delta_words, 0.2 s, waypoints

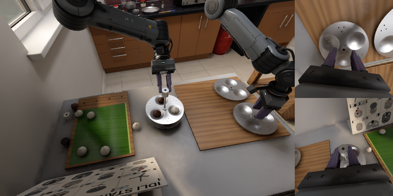R 50 411 422, 4 59 -81, -100 0 -6, 27. L 462 525 376, 0 100 0, 31 0 95, 45. Base. Camera 587, -4 74 68, 100 5 0

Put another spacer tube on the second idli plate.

R left 2 down 12 away 2 tipaway 0 close 11 L away 1 B500500500
